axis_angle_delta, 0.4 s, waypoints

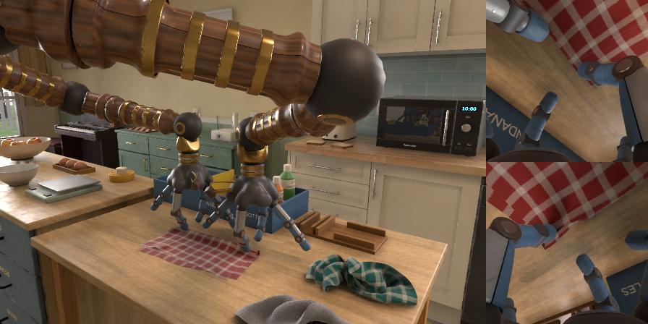R 618 -251 29, 0 0 -100, 98 17 0, 47, tips 0 -33 179, 145 0 159, 0 33 179, -145 0 158. L 615 -28 29, 0 0 -100, -98 -17 0, 47, tips 0 33 179, 146 0 157, 0 -33 179, -146 0 157. Base. Camera -69 -758 437, 77 60 -23, 62 -79 0

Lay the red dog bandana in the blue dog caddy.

right position: 1.1 -0.2 2.7; rotation: -0.52 -0.66 0.54 0.1; thumb: 0.0 -0.1 0.0; index: 0.1 0.0 -0.1; middle: 0.0 0.0 0.0; ring: 0.0 0.0 0.0
left position: 1.0 0.0 2.7; rotation: 0.13 0.11 -0.99 0.5; gripper: 4.7; thumb: 0.0 0.0 0.0; index: 0.0 0.0 0.0; middle: 0.0 0.0 0.0; ring: 0.0 0.0 0.0
base: 0.0 0.0 0.0
